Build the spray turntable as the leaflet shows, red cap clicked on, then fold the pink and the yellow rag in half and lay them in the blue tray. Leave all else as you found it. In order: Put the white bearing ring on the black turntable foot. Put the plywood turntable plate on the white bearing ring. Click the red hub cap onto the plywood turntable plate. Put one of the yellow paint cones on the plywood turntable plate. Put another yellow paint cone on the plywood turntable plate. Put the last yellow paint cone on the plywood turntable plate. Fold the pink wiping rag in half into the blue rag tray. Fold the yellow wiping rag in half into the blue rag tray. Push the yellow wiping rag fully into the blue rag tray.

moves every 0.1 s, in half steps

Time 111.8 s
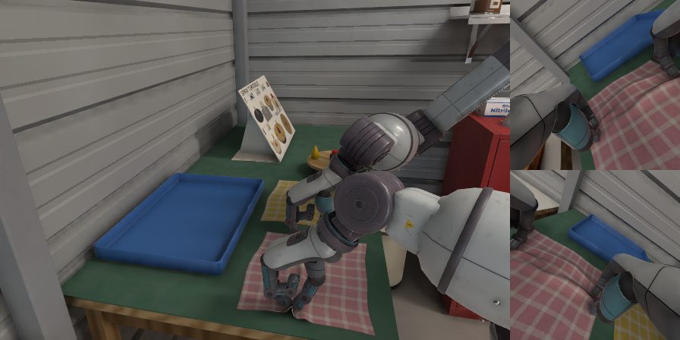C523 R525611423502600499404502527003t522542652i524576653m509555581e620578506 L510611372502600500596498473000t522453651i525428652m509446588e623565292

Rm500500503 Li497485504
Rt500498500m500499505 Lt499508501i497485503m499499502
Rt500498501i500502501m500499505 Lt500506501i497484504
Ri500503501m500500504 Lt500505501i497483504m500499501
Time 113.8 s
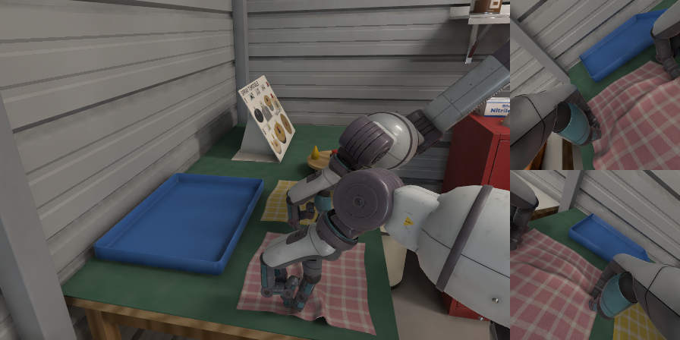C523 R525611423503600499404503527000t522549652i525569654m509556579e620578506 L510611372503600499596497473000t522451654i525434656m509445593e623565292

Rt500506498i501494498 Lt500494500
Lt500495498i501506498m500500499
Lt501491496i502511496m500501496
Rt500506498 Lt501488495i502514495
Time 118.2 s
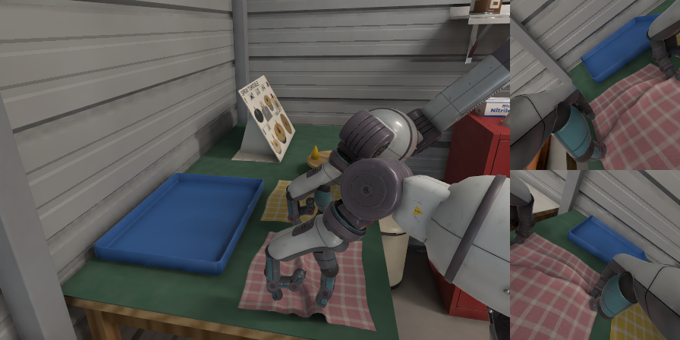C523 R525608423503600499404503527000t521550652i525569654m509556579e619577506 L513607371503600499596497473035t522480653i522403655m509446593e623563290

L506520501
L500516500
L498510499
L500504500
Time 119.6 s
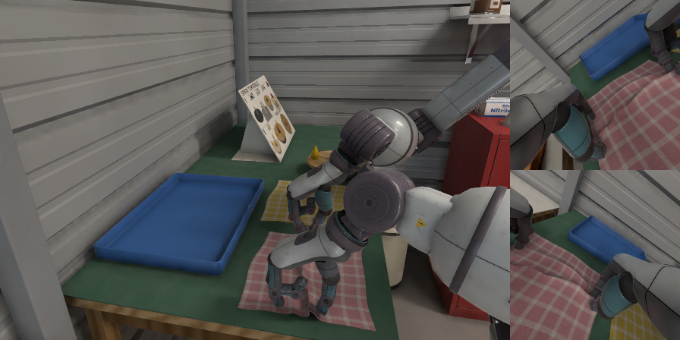C523 R525608423503600499404503527000t521550652i525569654m509556579e619577506 L513611371502600499596498473035t522480653i522404655m509446593e626564290

hold
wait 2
Li500499500
Lt500497500i500503500
Lt500496500i500505500
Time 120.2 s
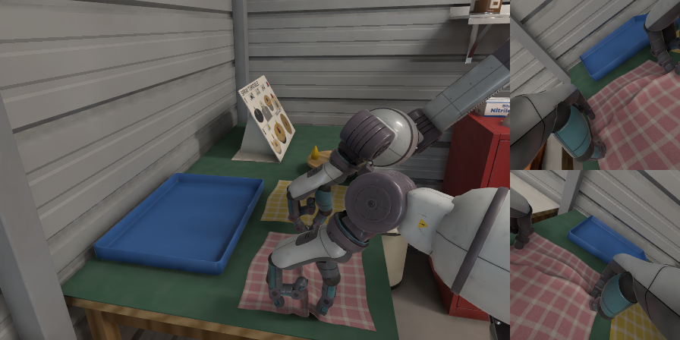C523 R525608423503600499404503527000t521550652i525569654m509556579e619577506 L513611371501600500596499473033t522479653i521404654m509446593e626565290

L501514498t500496500
Lt500496500
Li501505500
hold
hold
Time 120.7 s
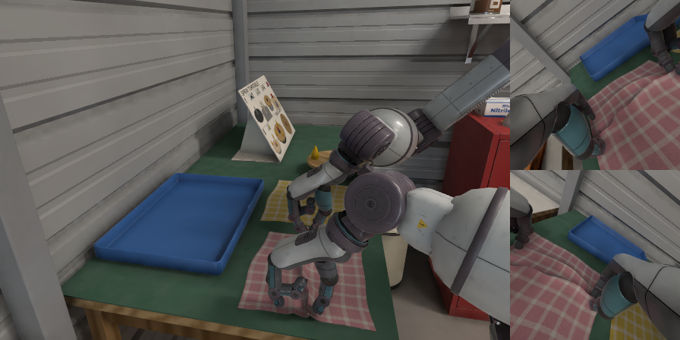C523 R525608423503600499404503527000t521550652i525569654m509556579e619577506 L513611371501600500596499473028t522474653i522406655m509446593e626565290

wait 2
L503516499
Lt500501500i500501500
Lt500495499i501507499m500500499
L504514497t501488498i502513498m500501496
Lt501483497i503519497
L505514498m500500496
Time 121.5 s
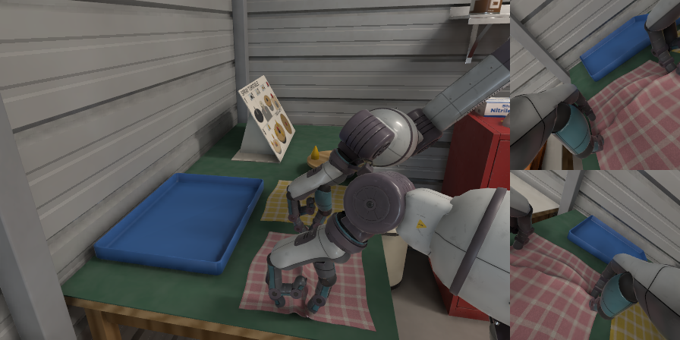C523 R525608423503600499404503527000t521550652i525569654m509556579e619577506 L512611371501600500596499473014t523463651i522411654m509446590e626565290

Lm500500496
L505514498t500494499i502512498m500500496
Lt500494499i502511498m500500496
L504514500i501511498m500500496
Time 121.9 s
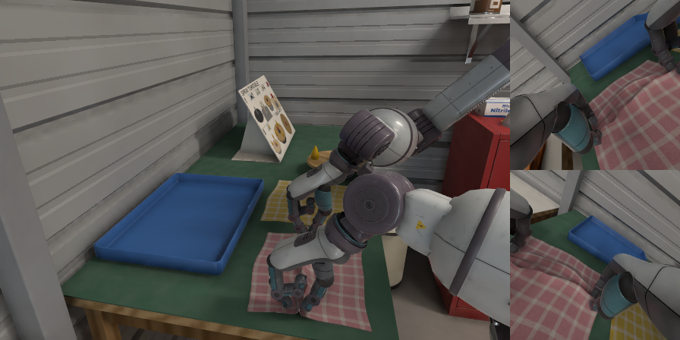C523 R525608423503600499404503527000t521550652i525569654m509556579e619577506 L513611371502600500596498473000t523454650i524422652m509446585e626565290

Lt500495499i501510498m500500496
Lt500497500i501508499m500500496
Lt500500501i501505500m500499497
Lt499503502i500502501
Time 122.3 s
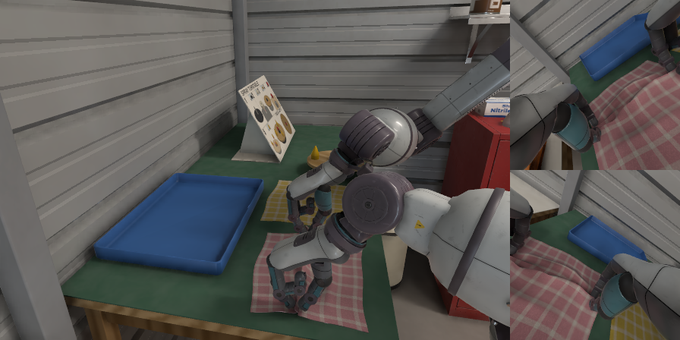C523 R525608423503600499404503527000t521550652i525569654m509556579e619577506 L513611371502600500596498473000t523451650i524426653m509446580e625565290

L505512498t499504502i500500501m500498499
L505508498t499504502m500499500
L505504498t499501501i500502500m500500502
L503504499t500496499i501506499
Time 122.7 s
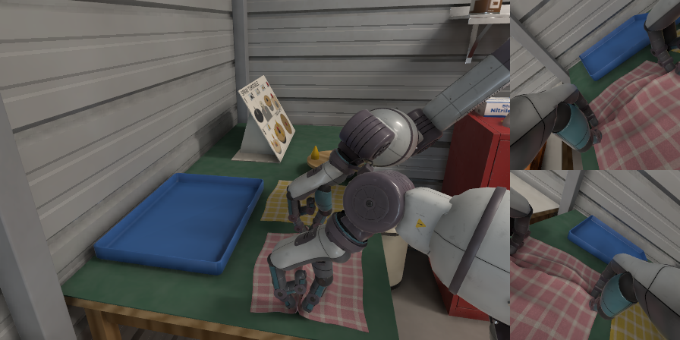C523 R525608423503600499404503527000t521550652i525569654m509556579e619577506 L513611371502600499596498473000t522455652i524424654m509444579e625565290

Lt500494498i501508498m500500501
Lm500499499
hold
Lm500500499
Lm500500499
hold
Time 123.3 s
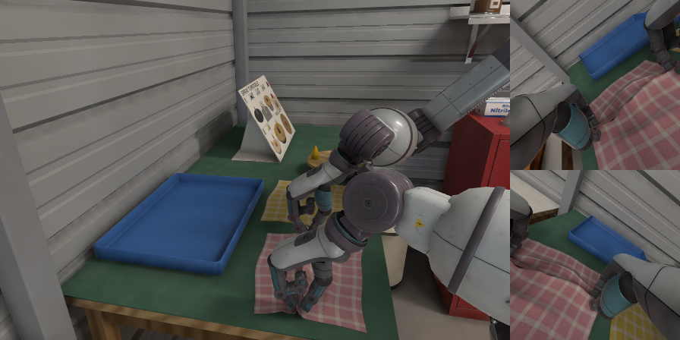C523 R525608423503600499404503527000t521550652i525569654m509556579e619577506 L513611371503600499596497473000t522451651i524429653m509444579e625564290

L501494498t500497499
L501484498
R500494500 L500474500
R501484503 L498472499
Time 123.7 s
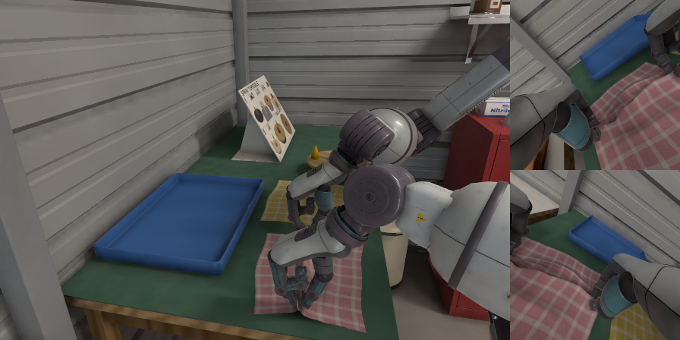C523 R525608423503600499404503527000t521550652i525569654m509556579e619577506 L513609371503600499596497473000t522451651i525429653m509444579e625563290

R501480503 L499476497
R501484503 L499482497
R502490501 L499490497
hold
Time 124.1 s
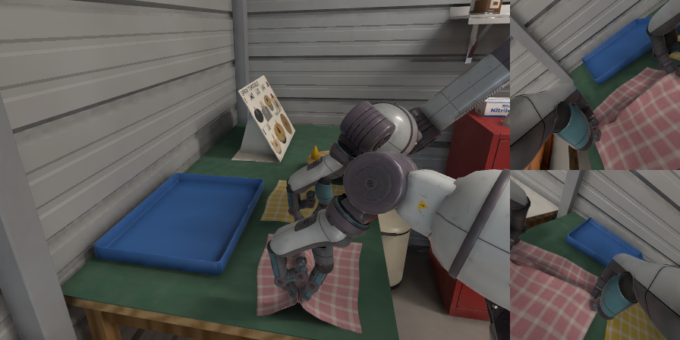C523 R525604423503600499404503527000t521550652i525569654m509556579e618576507 L513604370503600499596497473000t522451651i525429653m509444579e624562289

hold
hold
hold
hold
R497484501 L499484502
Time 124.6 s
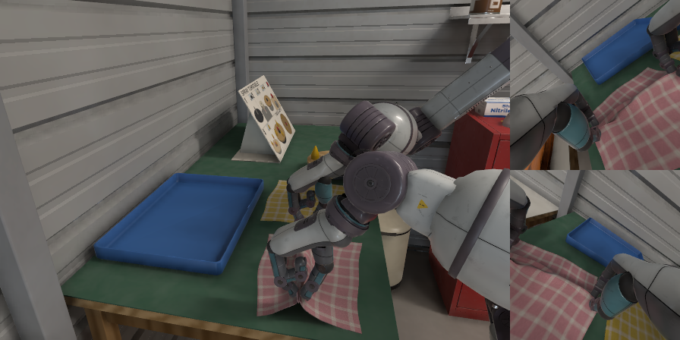C523 R525603423503600499404503527000t521550652i525569654m509556579e618576507 L513604370503600499596497473000t522451651i525429653m509444579e624562289

R496464503502500501500 L498464504501500503500
R494436503502498505500e478476506 L495436504502498505500
R491418504502498505500e472470510 L494418503502496505500
R484406509503498506500e466464509 L487406507502496505500
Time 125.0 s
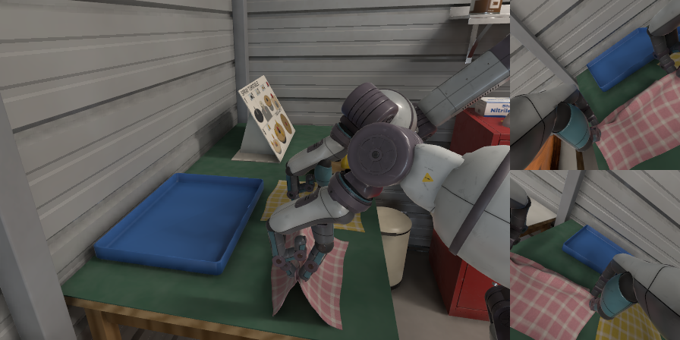C523 R524591424500600500404500526000t521550652i525569654m509556579e614572508 L512591371500600500597500474000t522451651i525429653m509444579e621559288

R476412514503496506500e467462507 L479412514502498505500
R460426524502496508500e470462513 L463424526502498508500
R444438536501498510500 L447438535501498510500
R436462542502500513500 L435464544502500513500
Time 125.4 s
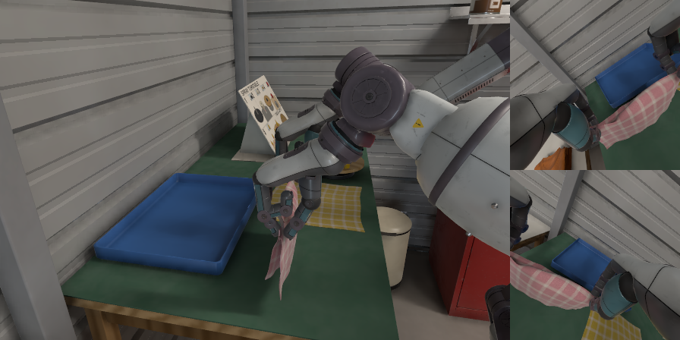C523 R516574429494600502403493524000t521550652i525569654m509556579e607564510 L505574376494600502597506476000t522451651i525429653m509444579e612558292

R429480546503500515500 L427480549505500516500
R426494548505500516500e496482528 L426494548505500516500
R425498550503500515500e496480528 L423498549504500518500
R425500550503500515500e498484524 L422500551502500517500
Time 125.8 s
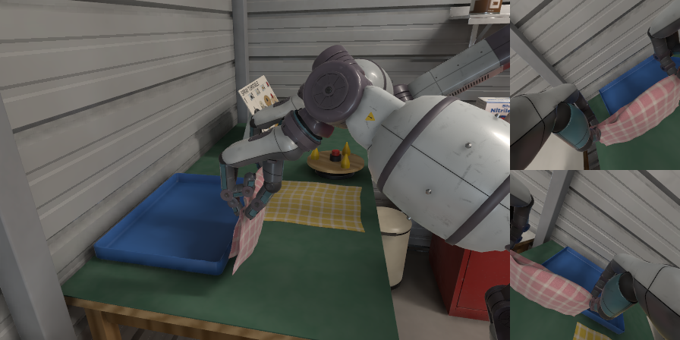C523 R500571439484599505404483524000t521550652i525569654m509556579e605559515 L488571387483598505596517476000t522451651i525429653m509444579e602562305

R422502551503500515500e498486520 L422504551503500515500
R422502551502500517500e498488517 L422504551503500515500
R424502552502500517500e499488515 L420504550503500515500
R425502550503500515500e496488511 L422502551503500515500
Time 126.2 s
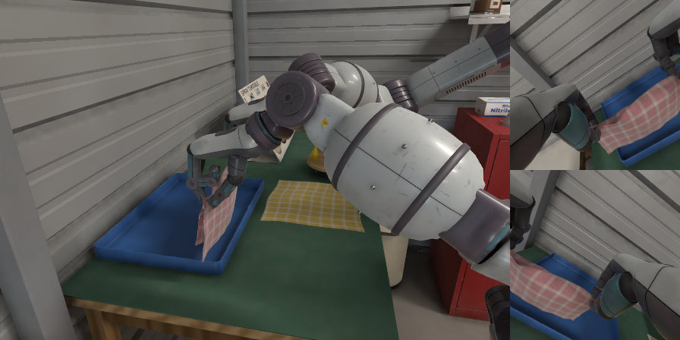C523 R483571451474596507407473523000t521550652i525569654m509556579e604556518 L471572398474596507593527476000t522451651i525429653m509444579e593565318

R423502549503498515500e494486506 L423502549505500516500
R423504549501498514500e494488503 L423504549505498516500
R425502550503500515500e492486502 L422504551503498515500
R425502550503500515500e489486499 L422504551503500515500
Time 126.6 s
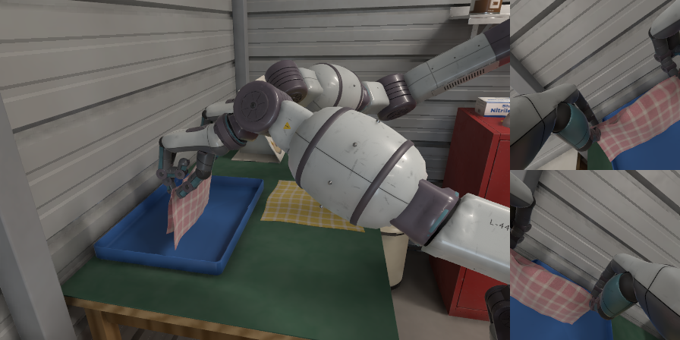C523 R466571461465593510410463522000t521550652i525569654m509556579e602552518 L454571409465593509591536478000t522451651i525429653m509444579e585566333

R423504549502500517500e489486494 L422502551502500517500
R423504549502500517500e487484491 L422504551502500517500
R425502550503500515500e484482487 L422504551505500516500
R425502550503500515500e482480483 L421504548505500516500
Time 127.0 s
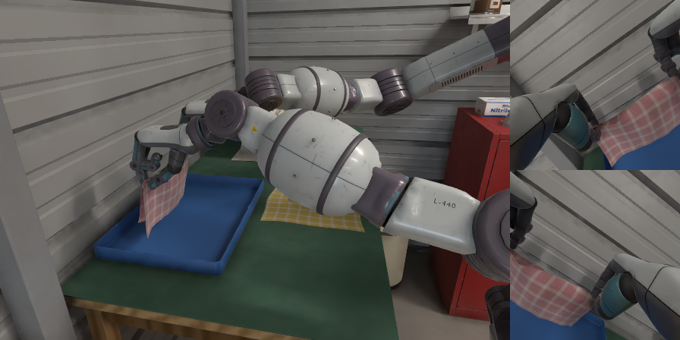C523 R449571472456589512414454521000t521550652i525569654m509556579e598547516 L437571420456589511586546479000t522451651i525429653m509444579e578563347

R426504548503500515500e478478477 L423504549503500515500
R429502546503500515500 L427504547503500515500
R436504542504500514500 L434504541501500514500
R451504530503498511500 L452506529501498510500
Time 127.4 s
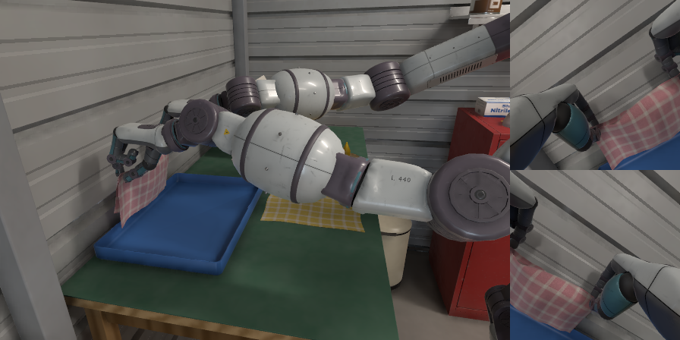C523 R434571482448584514418446520000t521550652i525569654m509556579e593542510 L421571431448584513582554479000t522451651i525429653m509444579e570557363

R470502518501500507500 L472502519502498508500
R489502508500500504500 L488502509502500505500
hold
hold
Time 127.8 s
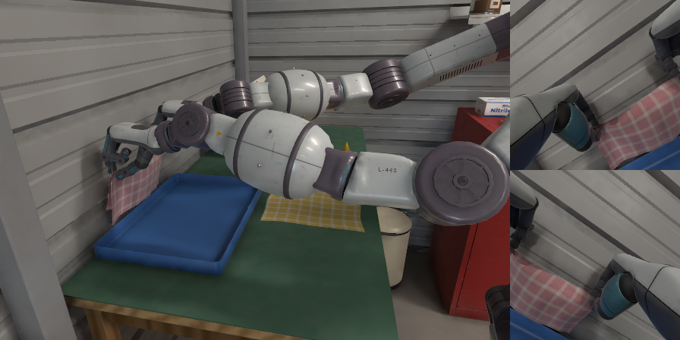C523 R430571485445582514420443520000t521550652i525569654m509556579e591541507 L417571433445582514580557480000t522451651i525429653m509444579e569556368

R500500500
hold
hold
hold
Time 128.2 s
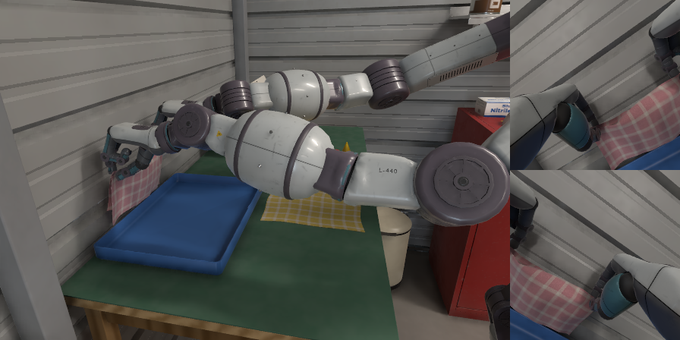C523 R429571485445582514420443520000t521550652i525569654m509556579e591541507 L417572433445582514580557480000t522451651i525429653m509444579e569556368

L498502499
hold
L500500500
hold
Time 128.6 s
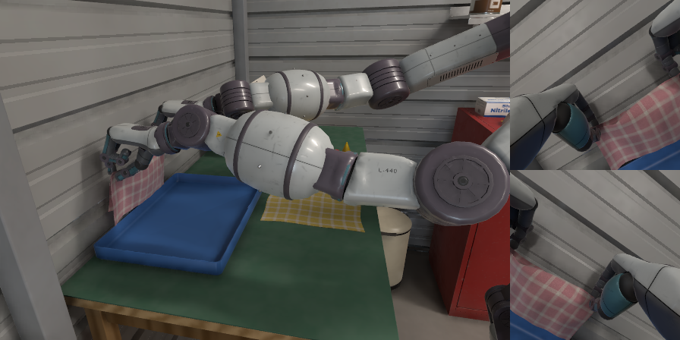C523 R430571485445582514420443520000t521550652i525569654m509556579e591541507 L417572433445582514580557480000t522451651i525429653m509444579e569556368

hold
hold
hold
hold
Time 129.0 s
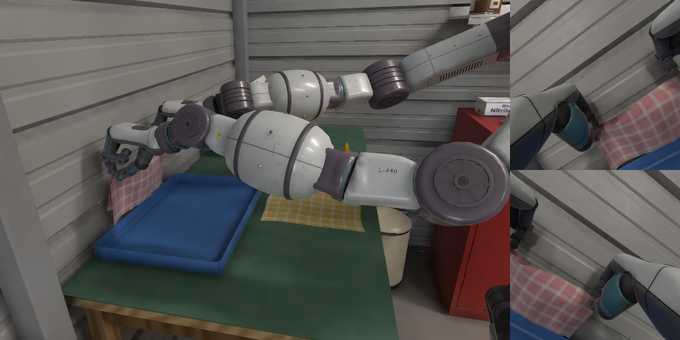C523 R430571485445582514420443520000t521550652i525569654m509556579e591541507 L417572433445582514580557480000t522451651i525429653m509444579e569556368

hold
hold
hold
hold
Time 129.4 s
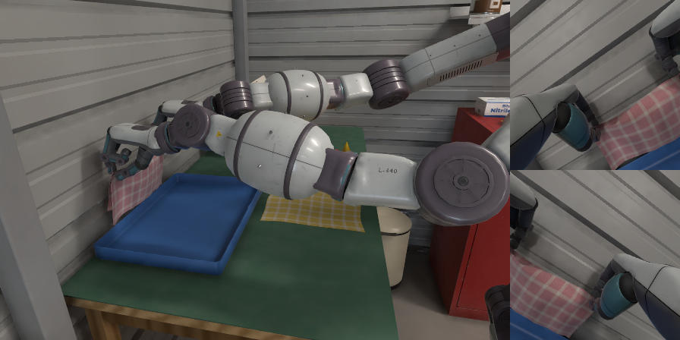C523 R430571485445582514420443520000t521550652i525569654m509556579e591541507 L417572433445582514580557480000t522451651i525429653m509444579e569556368

hold
hold
hold
hold
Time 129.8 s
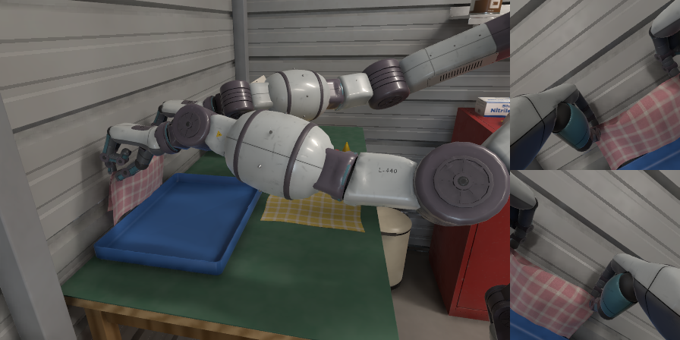C523 R430571485445582514420443520000t521550652i525569654m509556579e591541507 L417572433445582514580557480000t522451651i525429653m509444579e569556368

hold
hold
hold
hold
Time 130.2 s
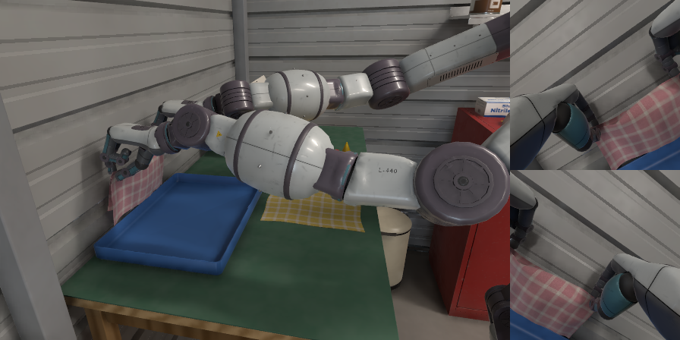C523 R430571485445582514420443520000t521550652i525569654m509556579e591541507 L417572433445582514580557480000t522451651i525429653m509444579e569556368

hold
hold
hold
hold
hold
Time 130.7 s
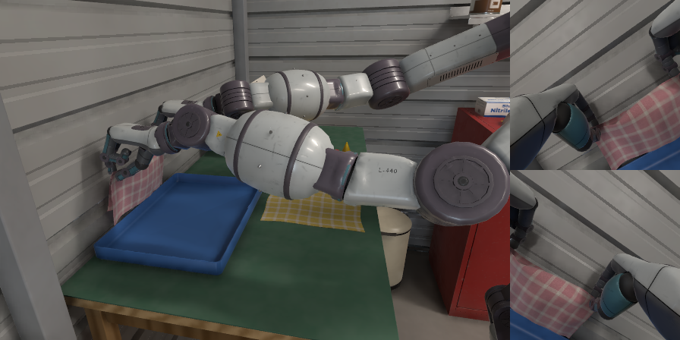C523 R430571485445582514420443520000t521550652i525569654m509556579e591541507 L417572433445582514580557480000t522451651i525429653m509444579e569556368

hold
hold
hold
hold
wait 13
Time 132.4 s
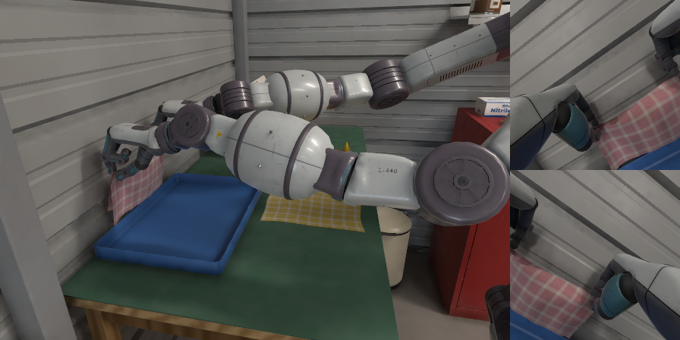C523 R430571485445582514420443520000t521550652i525569654m509556579e591541507 L417572433445582514580557480000t522451651i525429653m509444579e569556368

R500516500 L501516498
R502534501 L503534499
R505554498 L505554498
R509558496 L509556496
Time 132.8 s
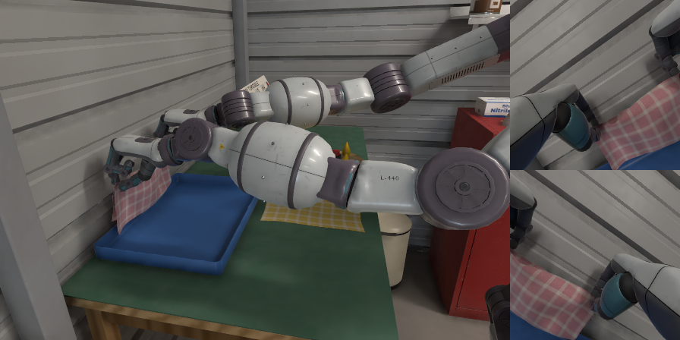C523 R430580485445582514420443520000t521550652i525569654m509556579e592543506 L418580433445582514580557480000t522451651i525429653m509444579e570558368

R519556494499500497500e512522502 L520554493498500495500
R529548493498500492500 L530550491497500489500
R538542493496500486500 L537540491498500487500
R542542491497500485500 L542540491496500486500
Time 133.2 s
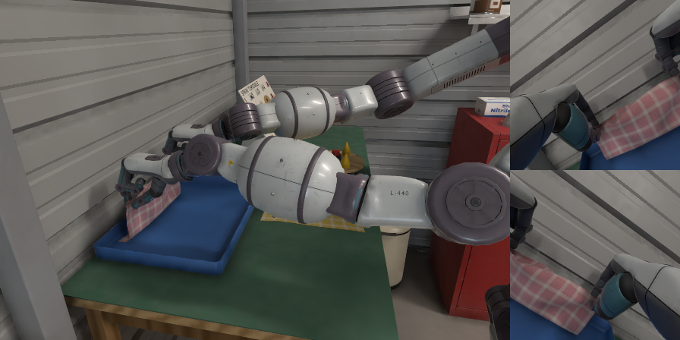C523 R437590483450586512417449521000t521550652i525569654m509556579e595548507 L425590431451586512584551479000t522451651i525429653m509444579e574563366

R542540493497500485500 L541540488496500486500e515516472
R542540491496500486500 L540538490496500486500e514514474
R540538490496500486500 L540540490497500485500e515516476
R542540491497500485500 L542538491497500485500e516516479
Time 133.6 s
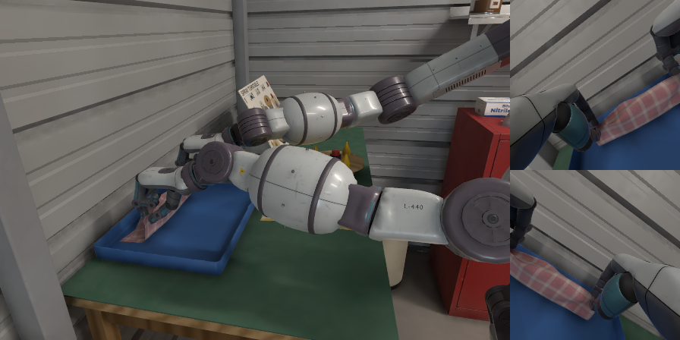C523 R446599481459591510412458522000t521550652i525569654m509556579e599553511 L434599429460591510588542478000t522451651i525429653m509444579e578567360

R544536490497500485500 L543536487496500486500e518516476
R547530489498500487500 L547530489498500487500
R549530490499500490500 L549528490499500490500
R546524491497500494500 L545524488499500493500
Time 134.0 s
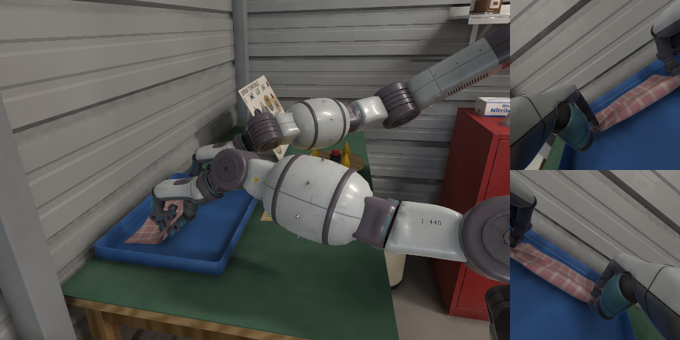C523 R456605479466594509409465523000t521550652i525569654m509556579e604558515 L443605426466594508591535478000t522451651i525429653m509444579e583571355

R534514491497500496500e516510520 L535514490
R523510496500500496500e510504515 L523508495499500497500
R510504499e504500505 L511506497
hold
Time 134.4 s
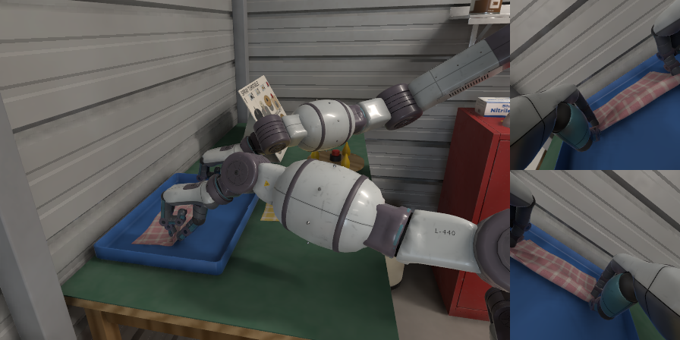C523 R461608478468594508408467523000t521550652i525569654m509556579e607560518 L448608425468594508592533478000t522451651i525429653m509444579e586574352

hold
hold
hold
Rt501504499i500496499m500500501 Lt500499500i500502500m500501501
Rt501496500i499503500m500499506 Lt500505502i499497501m500501506
